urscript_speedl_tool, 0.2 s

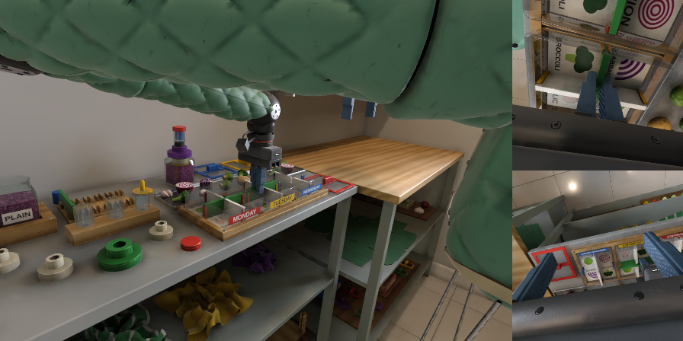R 240 55 687, 0 100 0, -69 0 -73, 110. L 20 275 742, 0 100 0, -73 0 69, 6. Base. Camera 1164, 2 29 96, 100 -6 0

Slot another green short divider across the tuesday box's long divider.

speedl(in_tool([0.000, 0.000, 0.000, 0.00, 0.00, 0.00]), a=5) # right
rq_move(0) # right
speedl(in_tool([-0.002, 0.001, 0.020, 0.00, 0.00, 0.00]), a=5) # left
rq_move(255) # left
set_base([0.000, 0.000, 0.00])
